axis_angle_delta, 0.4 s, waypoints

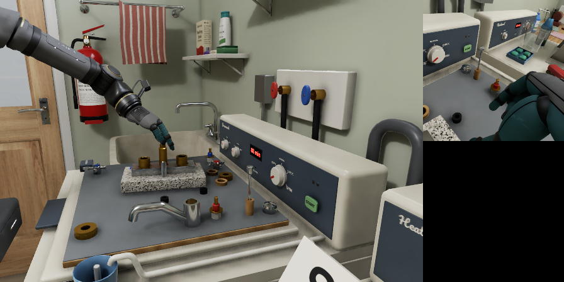R 536 99 144, 51 12 -85, 23 -97 0, 27, tips 13 12 105, 13 66 105, 5 36 62. Base. Camera 414 -615 335, 31 92 -25, 95 -32 0

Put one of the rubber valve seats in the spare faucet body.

position: 5.3 -5.7 -4.6; rotation: -0.03 0.06 1.00 19.6; gripper: 2.1; thumb: 0.0 0.4 0.0; index: 0.0 -0.6 0.0; middle: 0.0 0.0 0.0
base: 0.0 0.0 0.0
